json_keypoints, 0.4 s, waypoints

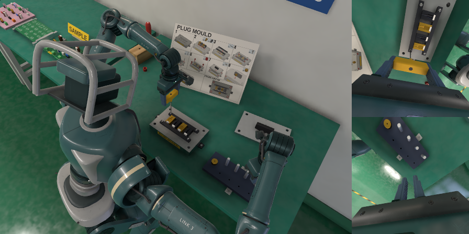R 381 -401 181, -1 0 -100, 97 -24 -1, 16. L 361 78 155, 0 -1 -100, -96 -27 0, 76. Base. Camera -48 -517 944, 37 49 -79, 82 -57 2
{"right": {"points": [381.6, -400.5, 301.4, 363.3, -396.6, 181.5, 398.1, -405.3, 181.3]}, "left": {"points": [361.0, 79.0, 274.8, 315.1, 65.5, 154.8, 407.1, 91.2, 154.8]}, "base": [0.0, 0.0, 0.000]}

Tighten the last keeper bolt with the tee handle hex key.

{"right": {"points": [382.1, -400.5, 301.6, 363.7, -396.7, 181.7, 398.6, -405.4, 181.5]}, "left": {"points": [365.5, 79.3, 273.7, 328.7, 101.3, 153.7, 400.0, 53.4, 153.8]}}
